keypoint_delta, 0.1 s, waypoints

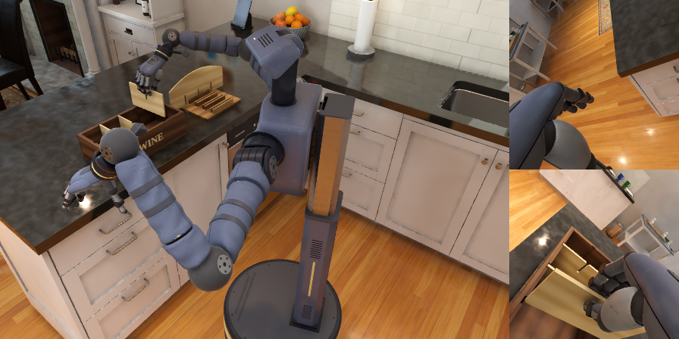R -399 732 1416, -17 98 -10, -59 -18 -79, 1, tips 16 44 123, 23 59 123, 4 60 127, -12 65 122, -28 67 109. L -354 642 682, 0 100 0, 96 0 -28, 96, tips 15 12 123, 21 -106 124, 4 -106 125, -13 -107 122, -28 -104 102. Base. Camera 1860, 0 62 79, 100 -1 0

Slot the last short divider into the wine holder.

R502502497493499501498501508t502521490i499490496m501493497r500500500l500501500 L500500500 B500500499
